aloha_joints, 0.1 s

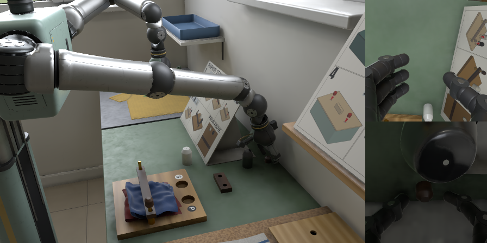R joints 78 -14 -137 14 -39 30 39, 774 -14 24, 31 17 -94, -29 95 8, 46, tips 0 -32 145, 23 102 129, 0 31 147, -23 102 129. L joints 123 58 -126 126 -74 10 -19, 425 300 191, 0 0 -100, 99 12 0, 46, tips 0 33 145, 23 -31 146, 0 -31 146, -23 -31 147. Torso joints 740. Base. Camera 377 -990 662, 9 90 -43, 99 -12 -6
[2.152, 1.013, -2.199, 2.205, -1.297, 0.166, -0.333, 0.36, 0.000, 0.033, 0.145, 0.023, -0.031, 0.146, 0.000, -0.031, 0.146, -0.023, -0.031, 0.147, 1.359, -0.237, -2.384, 0.238, -0.689, 0.530, 0.680, 0.36, 0.000, -0.032, 0.145, 0.023, 0.102, 0.129, 0.000, 0.031, 0.147, -0.023, 0.102, 0.129, 0.740, 0.000, 0.000, 0.000]

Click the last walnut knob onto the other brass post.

[2.151, 1.012, -2.198, 2.205, -1.296, 0.166, -0.333, 0.36, 0.000, 0.032, 0.145, 0.023, -0.030, 0.146, 0.000, -0.031, 0.146, -0.023, -0.031, 0.147, 1.349, -0.244, -2.444, 0.229, -0.645, 0.559, 0.736, 0.36, 0.000, -0.033, 0.145, 0.023, 0.102, 0.129, 0.000, 0.031, 0.147, -0.023, 0.102, 0.129, 0.740, 0.000, 0.000, 0.000]
